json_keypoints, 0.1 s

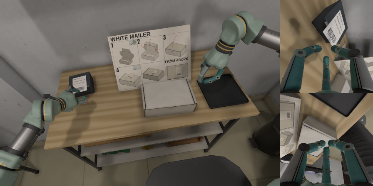R 529 -165 168, -8 29 -95, -100 2 9, 10, tips 0 -12 146, 12 7 147, -12 7 147. L 608 426 92, 72 -18 -67, 69 9 72, 30, tips 0 23 146, 20 -12 146, -19 -12 147. Base. Camera 118 131 695, 60 -2 -80, -14 -99 -8
{"right": {"points": [538.7, -199.1, 282.1, 543.7, -165.0, 166.1, 513.9, -164.4, 168.9], "thumb": [0.0, -11.8, 146.4], "index": [11.6, 6.8, 146.6], "middle": [-11.8, 7.0, 146.6]}, "left": {"points": [521.8, 447.6, 172.8, 625.3, 428.3, 110.1, 591.1, 424.0, 74.5], "thumb": [0.0, 23.0, 146.4], "index": [19.6, -11.6, 146.5], "middle": [-19.4, -11.5, 146.7]}, "base": [0.0, 0.0, 0.000]}

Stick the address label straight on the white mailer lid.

{"right": {"points": [538.2, -199.0, 282.3, 539.2, -164.9, 166.7, 517.6, -164.4, 168.7], "thumb": [0.0, -7.8, 146.3], "index": [7.6, 3.8, 146.6], "middle": [-7.8, 4.0, 146.6]}, "left": {"points": [528.2, 449.2, 168.2, 632.1, 428.8, 106.4, 597.6, 424.5, 70.2], "thumb": [0.0, 23.1, 147.1], "index": [20.1, -11.9, 146.6], "middle": [-19.7, -11.7, 146.8]}, "base": [0.0, 0.1, 0.000]}
